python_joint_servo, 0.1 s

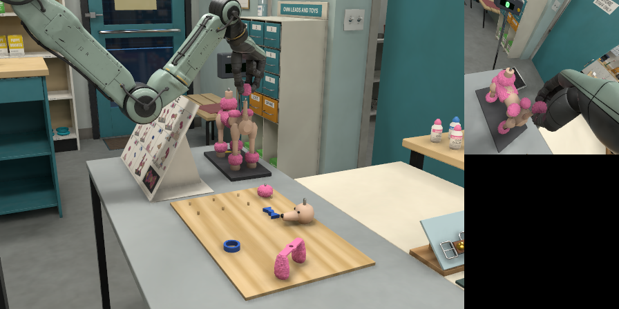R joints -9 36 104 15 -104 -16, 685 164 1063, 0 0 -100, 83 55 0, 25, tips 19 33 149, 31 76 150, 8 76 150, -13 51 67. Torso joints 653. Camera 206 -1209 1327, 29 90 -32, 95 -30 0
arm.servo_j([-0.155, 0.621, 1.809, 0.261, -1.824, -0.287])
arm.gripper.move(0.025)
arm.move_thumb(0.019, 0.033, 0.149)
arm.move_index(0.031, 0.076, 0.150)
arm.move_middle(0.008, 0.076, 0.150)
arm.move_ring(-0.013, 0.051, 0.067)
torso.move(0.653)

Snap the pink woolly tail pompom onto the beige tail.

arm.servo_j([-0.152, 0.605, 1.814, 0.270, -1.807, -0.293])
arm.gripper.move(0.010)
arm.move_thumb(0.021, 0.046, 0.145)
arm.move_index(0.030, 0.070, 0.148)
arm.move_middle(0.008, 0.070, 0.148)
